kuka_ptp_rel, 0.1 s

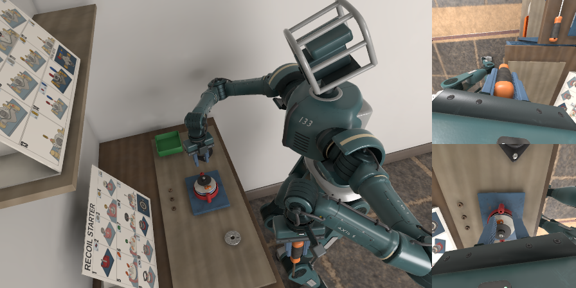R joints 73 39 -71 105 -102 101 -39, 446 -154 133, 1 0 -100, -98 -22 -1, 34. L joints 111 89 -83 124 106 -115 116, 296 390 283, -1 4 -100, 98 -20 -2, 29. Torso joints 403. Base. Camera 523 754 1030, -12 -74 -67, -97 24 -10

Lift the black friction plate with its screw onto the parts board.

R: PTP_REL {A1 0.27, A2 -3.02, A3 -0.41, A4 -1.74, A5 -0.58, A6 0.27, A7 4.10}
L: GRIP(0.5)
